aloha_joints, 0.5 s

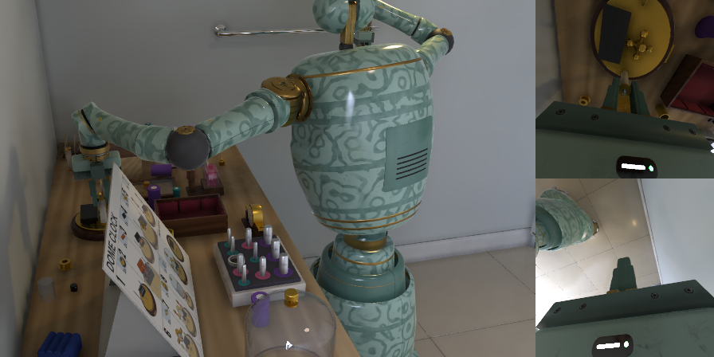R joints 126 75 -83 114 -132 147 -75, 423 -374 1032, -1 1 -100, 86 -52 -1, 0. L joints 123 109 -106 94 121 -111 1, 314 644 846, 1 -1 -100, -35 -94 0, 19. Torso joints 204. Base. Camera -939 1105 1493, 71 -56 -42, -62 -79 1
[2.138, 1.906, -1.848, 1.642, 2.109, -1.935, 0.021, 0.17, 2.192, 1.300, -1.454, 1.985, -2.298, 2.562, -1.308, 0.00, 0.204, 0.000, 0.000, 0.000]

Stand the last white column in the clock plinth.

[2.137, 1.909, -1.864, 1.647, 2.091, -1.905, 0.010, 0.31, 2.191, 1.300, -1.453, 1.985, -2.298, 2.562, -1.308, 0.00, 0.204, 0.000, 0.000, 0.000]
